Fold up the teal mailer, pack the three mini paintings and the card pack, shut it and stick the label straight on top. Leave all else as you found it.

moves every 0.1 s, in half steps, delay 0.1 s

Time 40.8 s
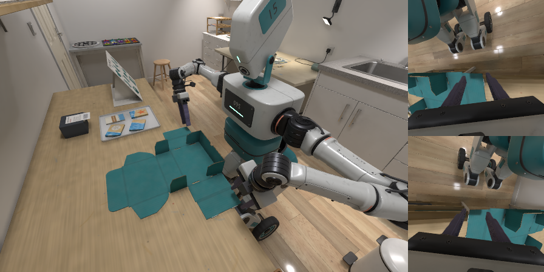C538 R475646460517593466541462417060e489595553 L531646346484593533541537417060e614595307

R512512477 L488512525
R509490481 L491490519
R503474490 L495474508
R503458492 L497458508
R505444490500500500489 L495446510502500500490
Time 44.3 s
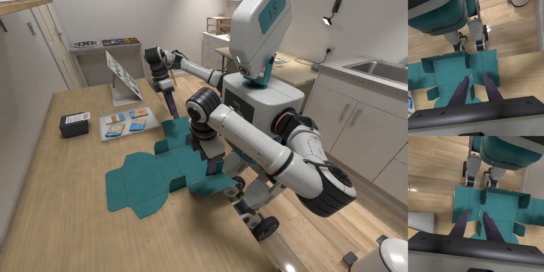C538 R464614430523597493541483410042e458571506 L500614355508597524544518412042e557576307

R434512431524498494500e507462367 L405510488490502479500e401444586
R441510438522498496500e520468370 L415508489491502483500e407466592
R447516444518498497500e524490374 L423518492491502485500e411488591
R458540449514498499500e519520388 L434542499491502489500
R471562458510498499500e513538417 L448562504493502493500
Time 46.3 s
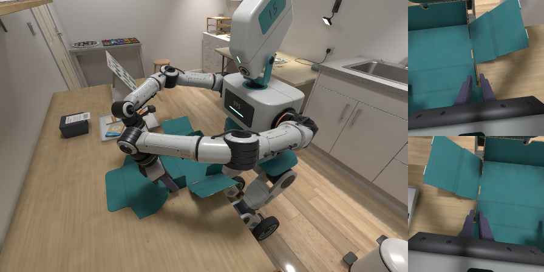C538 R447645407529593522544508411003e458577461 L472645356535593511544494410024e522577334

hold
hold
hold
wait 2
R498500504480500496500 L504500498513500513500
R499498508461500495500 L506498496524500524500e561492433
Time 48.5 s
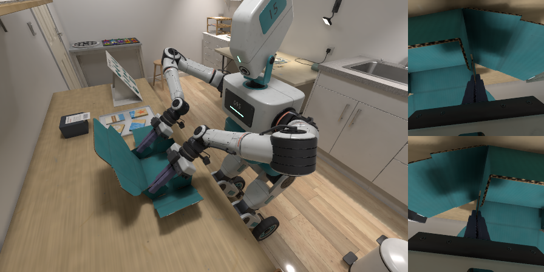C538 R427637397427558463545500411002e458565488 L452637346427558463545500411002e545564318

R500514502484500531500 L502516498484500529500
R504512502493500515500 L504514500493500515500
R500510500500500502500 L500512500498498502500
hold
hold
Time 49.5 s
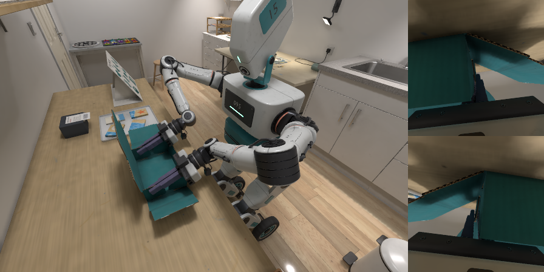C538 R427638397418538458545500411018e455573483 L452637346417537458545500411002e539572319

hold
R500498500500500500540
R506478504500500500540
R515460509502500498527
R519474515507500485500e516460523
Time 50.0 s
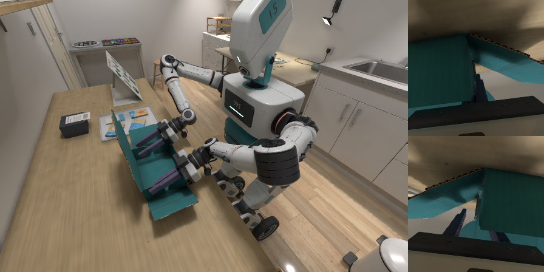C538 R428635398418539458545500411066e455572484 L452637346417538458545500411002e539572319

R522496518512500475500e516462527
R524506518516500469500e514470529
R521512516516500471500
R513528509509500481500
R504544502504500494464
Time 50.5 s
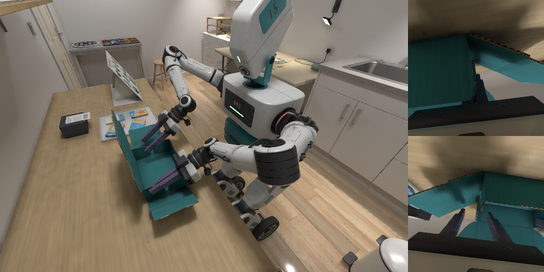C538 R434635403429561464545500411066e459563491 L452637346417538458545500411002e539572319

R502534496
R502512494500500500460
R502500494500500500460
R502500494500500498466
hold
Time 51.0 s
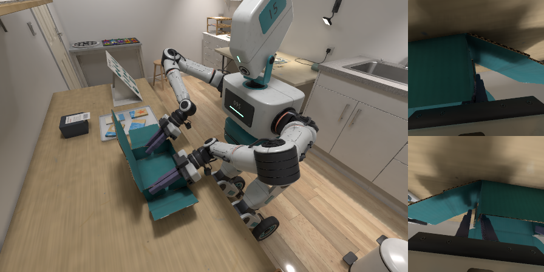C538 R435640402430562465545500411015e457565489 L452637346417538458545500411002e539572319

R500502498500500500500
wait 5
R498502500
hold
hold
hold
R498500500500500500497
hold
hold
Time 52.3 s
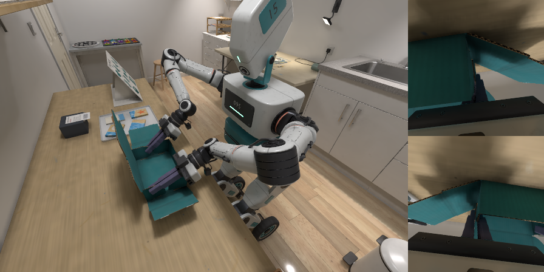C538 R435640401430562464545500411008e457566488 L452637346417538458545500411002e539572319

hold
R500502498500500500497
hold
R500506498
R498512496500500500506
R496518496
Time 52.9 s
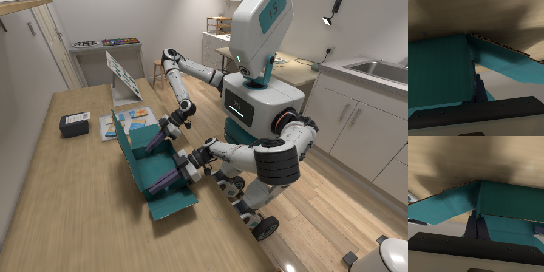C538 R435640402430562464545500411003e457566489 L452637346417538458545500411002e539572319

R494526494
R492532495
R490538495
R494526494
hold
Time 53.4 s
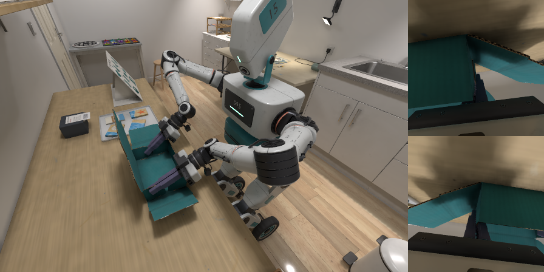C538 R433643401429561465545500411003e456568487 L452637346417537458545500411002e539573319

R500510498
R500502498
R500498498
R500496498
hold
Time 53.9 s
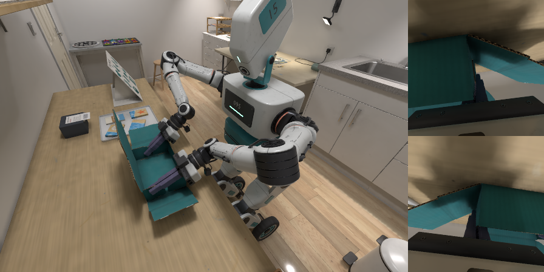C538 R433644401430562465545500411003e456568487 L452637346417538458545500411002e539572319

hold
hold
L498510498500500498518
hold
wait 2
L498502496500500498500
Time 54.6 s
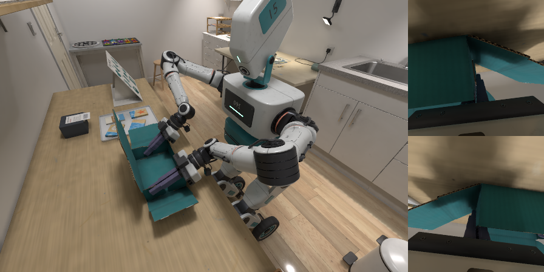C538 R433643400430562465545500411003e456568487 L453638346418538458545500411015e539573319

hold
L510478503
L529442512
L543428505507500489492
L549440488520500470500
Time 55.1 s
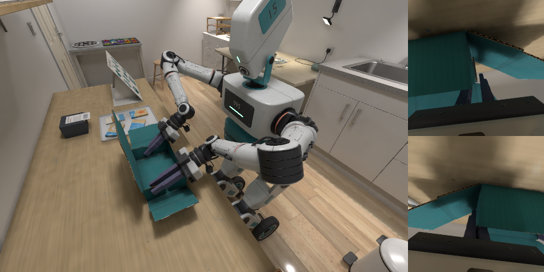C538 R433644400430562465545500411003e456568487 L455633347418539459545500411020e542569318

L552460472533500455480e617466461
L553474460540502449500e609514453
L554486450544504446500e585544455
L553498438544508446500e560540469
L550504428544510446500
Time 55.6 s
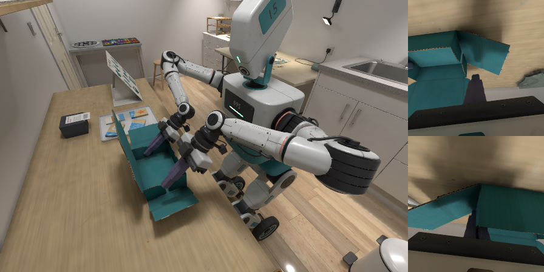C538 R433643401430562465545500411003e456568487 L470622339441577477545509411000e568566308

L552508418544510448500
L548520424541510455500
L536544445530508470500
L520564468515504483500
L509566485505502492500
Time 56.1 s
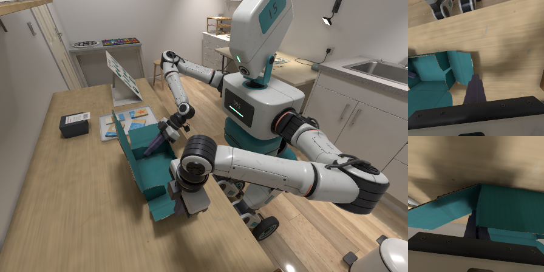C538 R433644400430562465545500411003e456568487 L482627320477596515544524413000e571574304

L502550496
L500526498
hold
L500500500
hold
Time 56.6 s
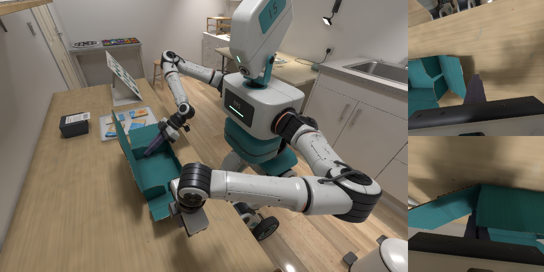C538 R433644401430562465545500411003e456568487 L483638318481597518544525414000e571578303

L497496508
L488484527
L479470542e477474512
L477458544e473470514
L474454552502498502500
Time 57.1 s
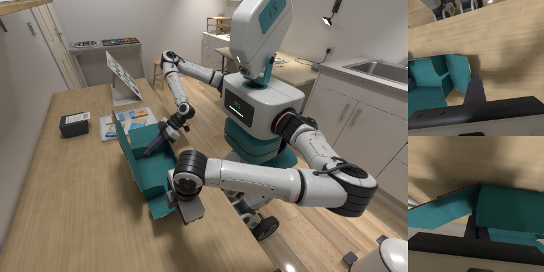C538 R433643401430562465545500411003e456568487 L480633324481597517544524414000e568575305

L465456567508498503500
L462460575513500507500
L465470567513500507500
L474480552510500505530
L483492535
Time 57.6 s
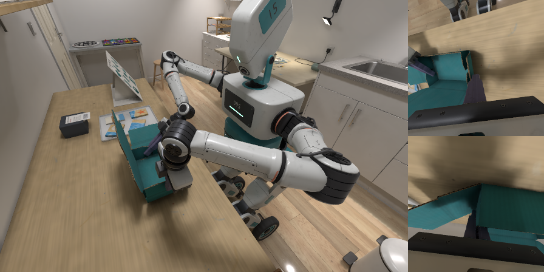C538 R433644401430562465545500411003e456568487 L471622341477594525544533416000e560571308

L488504523502500500540e489494507
L493514515500502500540e492496505
L491518515500502500536
L486522525500500500500
L483524535
